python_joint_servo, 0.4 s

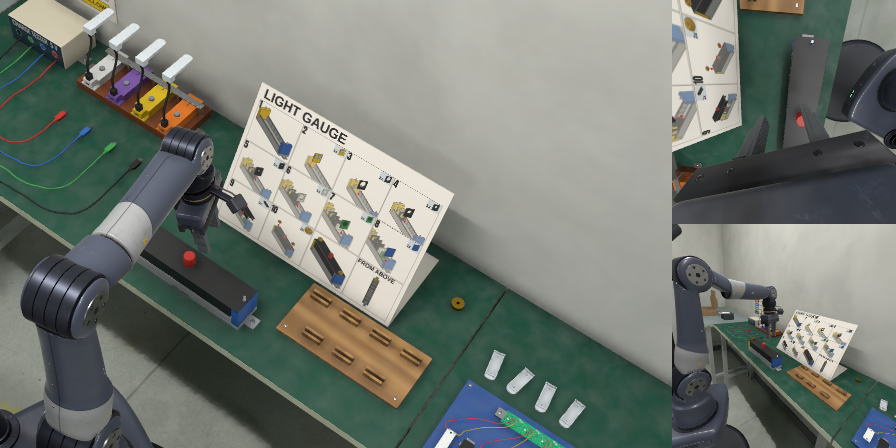R joints -33 13 80 -8 86 79, 405 189 142, 10 -10 -99, -72 -70 0, 48. Torso joints 309. Base. Camera -32 -671 1536, 38 45 -81, 84 -54 9
arm.servo_j([-0.579, 0.219, 1.389, -0.141, 1.503, 1.386])
arm.gripper.move(0.048)
torso.move(0.309)
base.move(0.000, 0.000, 0.000)

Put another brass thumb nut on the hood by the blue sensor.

arm.servo_j([-0.365, 0.245, 1.378, -0.202, 1.361, 0.905])
